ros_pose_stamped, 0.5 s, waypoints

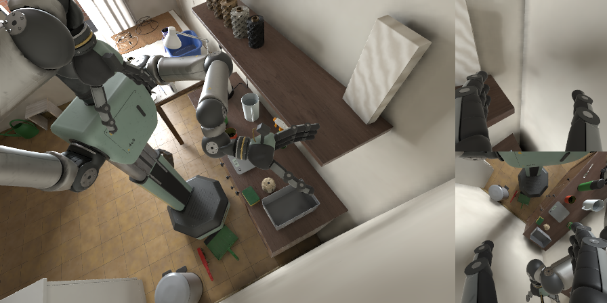R 330 -68 1654, 0 0 -100, 0 100 0, 126, tips 0 -75 145, 23 74 147, 0 74 147, -23 74 147. L 762 -41 1519, 99 10 -6, 10 -99 1, 126, tips 0 80 142, 23 -78 144, 0 -78 144, -23 -78 144. Camera 727 -301 1983, -30 42 -85, 93 33 -17
right_pose: {position: {x: 0.3296, y: -0.0683, z: 1.6538}, orientation: {x: 0.000, y: -1.000, z: -0.001, w: 0.001}}
right_gripper: {position: 0.1261}
right_thumb: {thumb_x: 0.0000, thumb_y: -0.0753, thumb_z: 0.1451}
right_index: {index_x: 0.0230, index_y: 0.0736, index_z: 0.1467}
right_middle: {middle_x: 0.0000, middle_y: 0.0736, middle_z: 0.1467}
right_ring: {ring_x: -0.0230, ring_y: 0.0736, ring_z: 0.1467}
left_pose: {position: {x: 0.7625, y: -0.0408, z: 1.5186}, orientation: {x: -0.729, y: -0.041, z: -0.683, w: 0.032}}
left_gripper: {position: 0.1261}
left_thumb: {thumb_x: 0.0000, thumb_y: 0.0798, thumb_z: 0.1425}
left_index: {index_x: 0.0230, index_y: -0.0782, index_z: 0.1445}
left_middle: {middle_x: 0.0000, middle_y: -0.0783, middle_z: 0.1444}
left_ring: {ring_x: -0.0230, ring_y: -0.0784, ring_z: 0.1444}

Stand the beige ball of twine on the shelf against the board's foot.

right_pose: {position: {x: 0.3298, y: -0.0686, z: 1.6537}, orientation: {x: 0.000, y: -1.000, z: 0.000, w: 0.001}}
left_pose: {position: {x: 0.7054, y: -0.0641, z: 1.4091}, orientation: {x: -0.738, y: -0.020, z: -0.675, w: 0.016}}
left_thumb: {thumb_x: 0.0000, thumb_y: 0.0799, thumb_z: 0.1424}
left_index: {index_x: 0.0230, index_y: -0.0777, index_z: 0.1440}
left_middle: {middle_x: 0.0000, middle_y: -0.0777, middle_z: 0.1439}
left_ring: {ring_x: -0.0230, ring_y: -0.0778, ring_z: 0.1438}
